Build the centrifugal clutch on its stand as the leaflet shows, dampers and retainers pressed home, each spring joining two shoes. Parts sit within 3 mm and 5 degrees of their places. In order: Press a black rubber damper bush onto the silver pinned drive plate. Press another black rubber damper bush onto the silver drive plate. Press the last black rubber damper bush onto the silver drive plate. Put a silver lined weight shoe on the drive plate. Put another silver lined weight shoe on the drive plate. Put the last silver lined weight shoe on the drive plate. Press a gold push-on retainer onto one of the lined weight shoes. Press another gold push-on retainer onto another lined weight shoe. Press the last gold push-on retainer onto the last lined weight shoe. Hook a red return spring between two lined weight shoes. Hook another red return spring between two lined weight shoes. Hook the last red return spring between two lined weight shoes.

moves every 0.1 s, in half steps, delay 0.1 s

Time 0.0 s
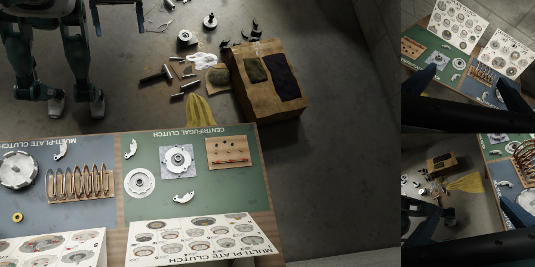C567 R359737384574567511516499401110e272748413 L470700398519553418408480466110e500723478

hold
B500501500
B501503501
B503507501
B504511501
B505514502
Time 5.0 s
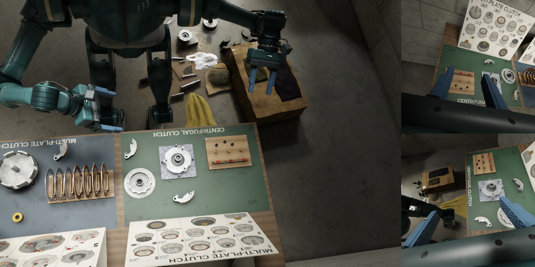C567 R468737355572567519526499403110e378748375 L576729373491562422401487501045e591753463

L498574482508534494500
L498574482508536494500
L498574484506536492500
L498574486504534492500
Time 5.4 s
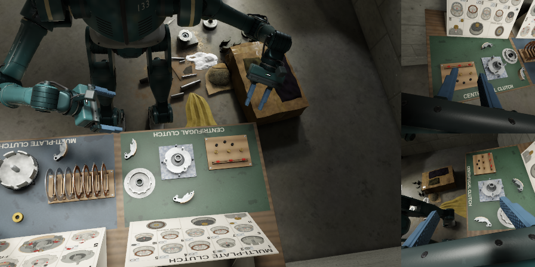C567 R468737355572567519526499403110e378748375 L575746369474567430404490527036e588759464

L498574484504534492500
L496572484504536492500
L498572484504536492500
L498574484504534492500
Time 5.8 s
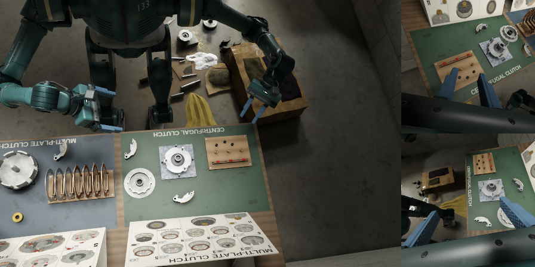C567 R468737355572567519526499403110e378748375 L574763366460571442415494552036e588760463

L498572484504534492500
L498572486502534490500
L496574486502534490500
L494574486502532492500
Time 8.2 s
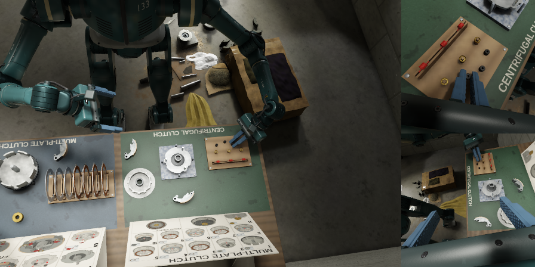C567 R468737355572567519526499403110e378748375 L569802358446578467447500585009e584766450

hold
L498474500
L494448498e506490494
L478438492500502500500
L456444487500506500500
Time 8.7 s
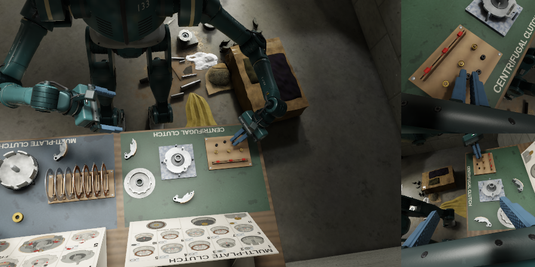C567 R468737355572567519526499403110e378748375 L568795358446578467447500585009e584765449

L436460479500508500500
L421478471500510500500
L413488470500510500500
L411490470500510502500e471520450
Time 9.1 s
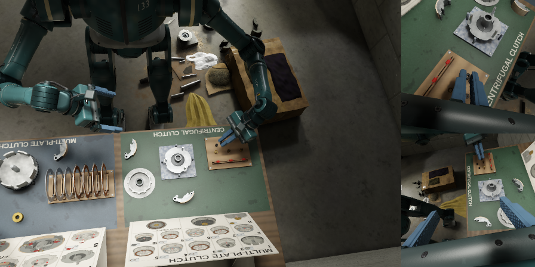C567 R468737355572567519526499403110e378748375 L553787352445578471453500588009e583764442

L413492470500510502500e467520449
L413494470500510500500e467516449
L417496471500510500500e467512451
L426500475500510500500e467510457
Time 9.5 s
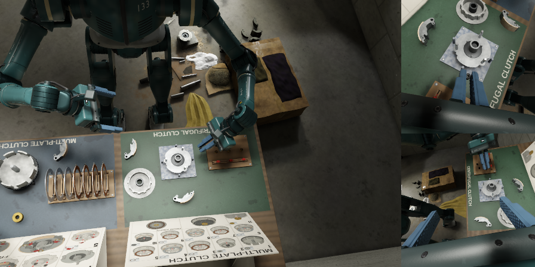C567 R468737355572567519526499403110e378748375 L534786346442578475460500592009e577768431

L446510481e472510472
L464518489498504500500
L482514494
hold
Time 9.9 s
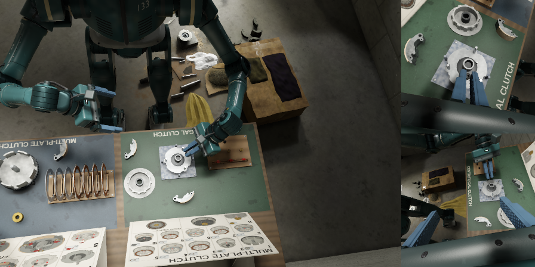C567 R468737355572567519526499403110e378748375 L523788342441578478465500594009e571770424

hold
hold
L498512498
L496524496
L496526498
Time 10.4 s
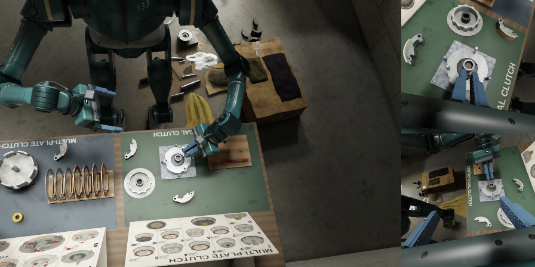C567 R468737355572567519526499403110e378748375 L523789342441578477464500593009e570771424

L498522500
L500520500
L500518500
L500512500
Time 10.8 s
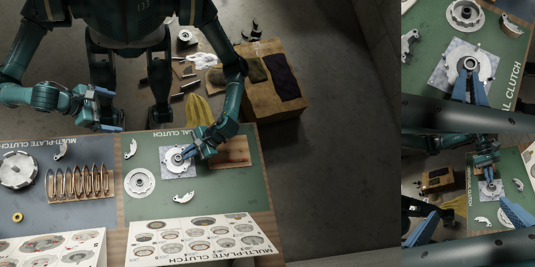C567 R468737355572567519526499403110e378748375 L522795341441578477464500593009e569772425

hold
hold
hold
L500512500
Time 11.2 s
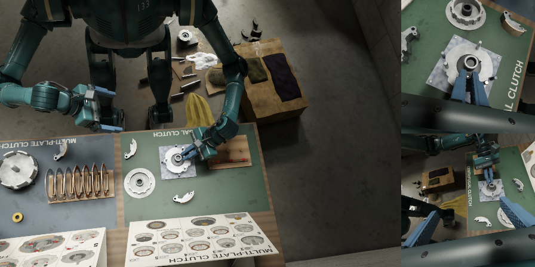C567 R468737355572567519526499403110e378748375 L522796341441578477464500593009e569773425

L500522500
L500528500
L502536500
L502538500
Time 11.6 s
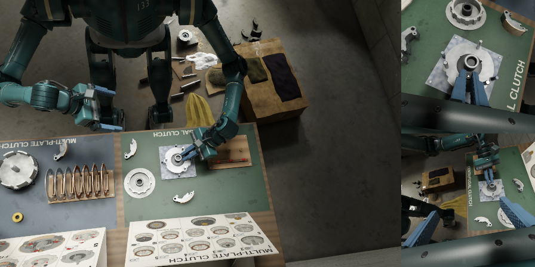C567 R468736356572567518526499403110e378748375 L522797341440576476465501594009e569773426

L502532500
L502518500
L502504500
L502498500
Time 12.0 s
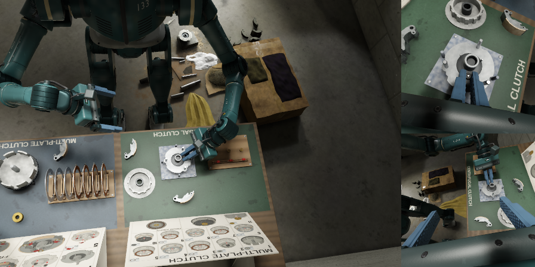C567 R468737355572567518526499403110e378748375 L522798341440577477465501594009e569773426

L502492500
hold
hold
hold
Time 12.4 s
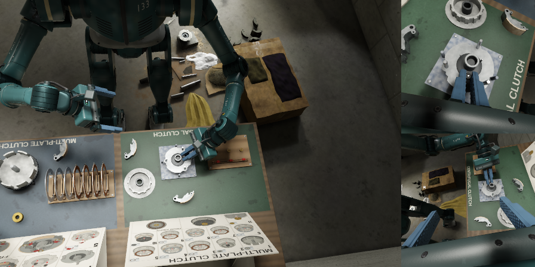C567 R468737355572567519526499403110e378748375 L522798341441578478465500594009e569773425

L502498500
L502500500500500500510
L502500500500500500508
hold
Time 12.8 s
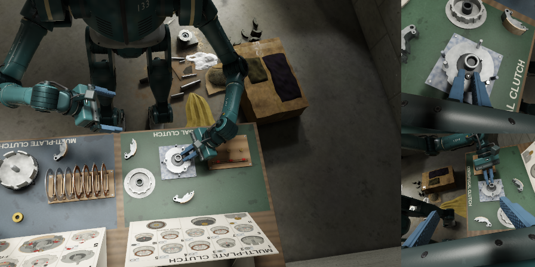C567 R468737355572567519526499403110e378748375 L522797341441578478465500594018e569773425

hold
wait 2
L500470500
L502442502502496500505e506488490
L518446510502486496500e514490506
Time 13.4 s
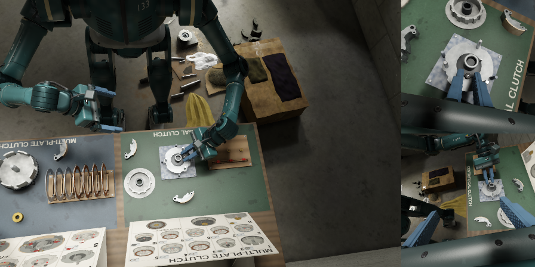C567 R468737355572567519526499403110e378748375 L522795341441578478465500594017e569772425

L534468519504474494500
L546484525504468492500
L548496525506466492500
L548502525506466492500
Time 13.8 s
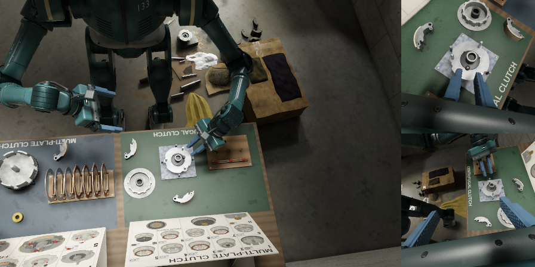C567 R468737355572567519526499403110e378748375 L529787345449581470449500586022e574770429

L550502525506466492500
L550500527508466492500
L548502525508466494500
L548506525510466494500e513496532
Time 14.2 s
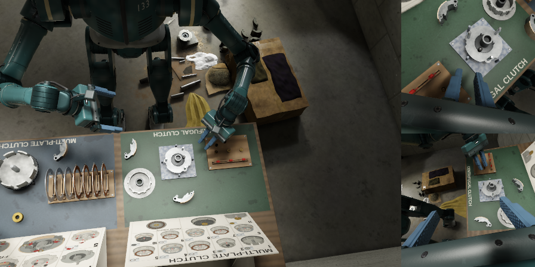C567 R468737355572567519526499403110e378748375 L540787351464585462428500569022e580767438

L548510523510466494500
L546520519508466494500
L542532515508468494500
L526544506506480498500
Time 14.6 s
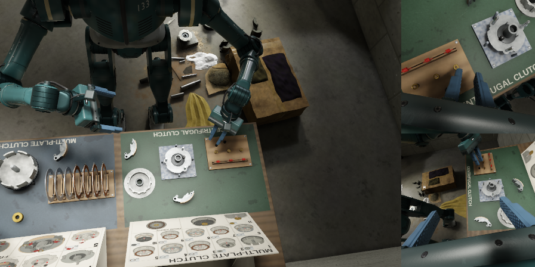C567 R468737355572567519526499403110e378748375 L551789356478589460412500548022e583766445

L510546494504490500500
L500530494
hold
hold
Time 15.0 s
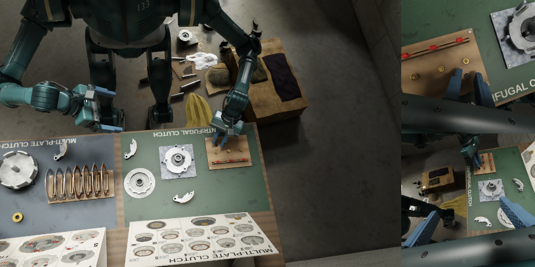C567 R468737355572567519526499403110e378748375 L554798356483591461408499538022e582768447

hold
L498512496
L496522492
L496524494
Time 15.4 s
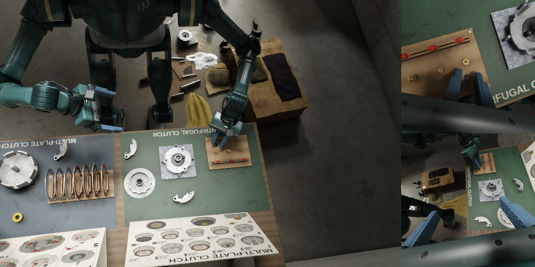C567 R468737355572567519526499403110e378748375 L554800355483591461408500538022e581769447

L498518496
L500510500
hold
hold
